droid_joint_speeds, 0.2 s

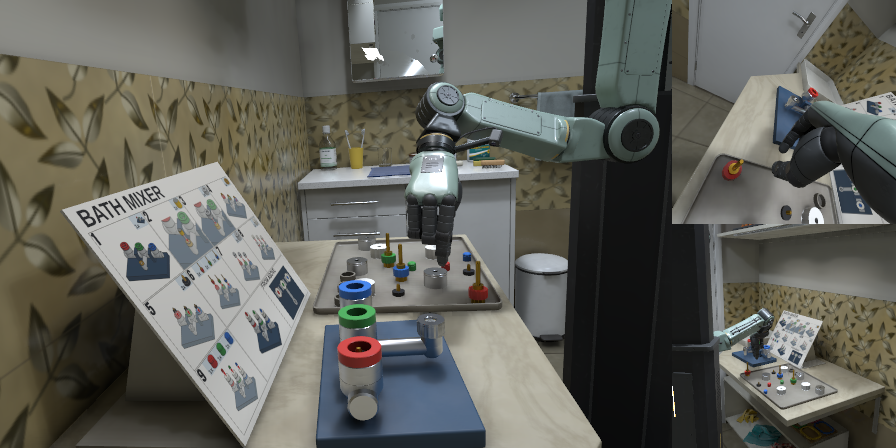R joints 48 -3 112 34 -91 -60, 429 -201 103, 1 0 -100, 95 32 1, 6, tips 19 38 148, 21 75 150, 8 53 90, -14 48 79. Torso joints 753. Base. Camera 1104 140 337, -75 -62 -23, -63 78 -7

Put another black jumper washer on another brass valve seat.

[0.60, -0.28, 0.20, 0.16, -0.26, -0.51, 0.94, 0.000, 0.000, 0.000, 0.000, 0.000, 0.000, 0.000, 0.000, 0.000, 0.000, 0.000, 0.000, 0.000, 0.000, 0.000, 0.00]
